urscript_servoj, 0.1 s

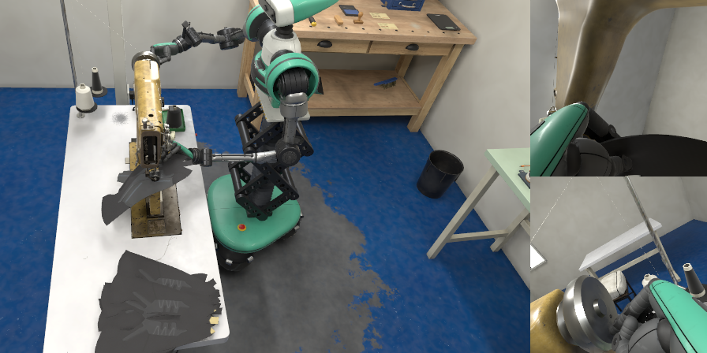R joints 30 44 -32 128 27 -49 105, 513 -56 353, 34 86 -38, 93 -37 2, 0, tips 21 44 80, 17 51 125, 6 44 75, -10 40 66, -22 39 59. L joints -7 13 -6 98 50 42 -72, 523 323 202, 80 60 -9, -32 28 -91, 0, tips 16 -38 126, 23 -51 126, 4 -53 127, -12 -48 122, -28 -49 109. Torso joints 307. Base. Camera 573 1515 1367, -27 -66 -71, -96 21 16
servoj([0.5289, 0.7735, -0.5534, 2.2337, 0.4651, -0.8615, 1.8320]) # right
rq_move(255) # right
set_thumb([0.021, 0.044, 0.080]) # right
set_index([0.017, 0.051, 0.125]) # right
set_middle([0.006, 0.044, 0.075]) # right
set_ring([-0.010, 0.040, 0.066]) # right
set_little([-0.022, 0.039, 0.059]) # right
servoj([-0.1172, 0.2310, -0.0987, 1.7028, 0.8743, 0.7324, -1.2549]) # left
rq_move(255) # left
set_thumb([0.016, -0.038, 0.126]) # left
set_index([0.023, -0.051, 0.126]) # left
set_middle([0.004, -0.053, 0.127]) # left
set_ring([-0.012, -0.048, 0.122]) # left
set_little([-0.028, -0.049, 0.109]) # left
set_torso([0.307])
set_base([0.000, 0.000, 0.0000])

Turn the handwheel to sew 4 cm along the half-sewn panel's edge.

servoj([0.6081, 0.7123, -0.6008, 2.0656, 0.5278, -0.7837, 1.7453]) # right
set_thumb([0.021, 0.045, 0.080]) # right
set_index([0.017, 0.046, 0.124]) # right
set_ring([-0.010, 0.039, 0.067]) # right
set_little([-0.022, 0.038, 0.060]) # right
servoj([-0.1134, 0.2274, -0.0897, 1.6974, 0.8810, 0.7272, -1.2571]) # left
set_thumb([0.017, -0.059, 0.119]) # left
set_index([0.020, -0.040, 0.122]) # left
set_middle([0.005, -0.046, 0.123]) # left
set_little([-0.028, -0.050, 0.109]) # left
